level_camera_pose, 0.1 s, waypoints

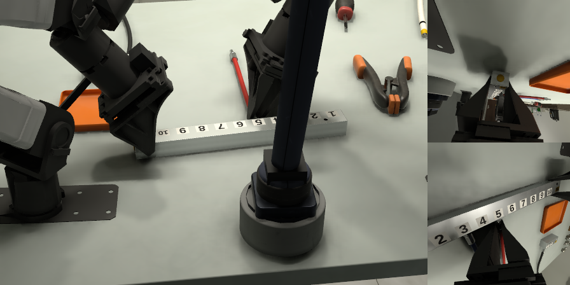R 56 558 861, -48 87 -9, -86 -48 -17, 10. L -99 560 800, 61 79 12, -18 -1 98, 30. Camera 578, 0 58 82, 100 1 0
R514640465452587491414452483010 L475640450561579512482499598030

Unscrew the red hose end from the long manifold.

R514640465435575488426434485000 L475640450560579510483500598021
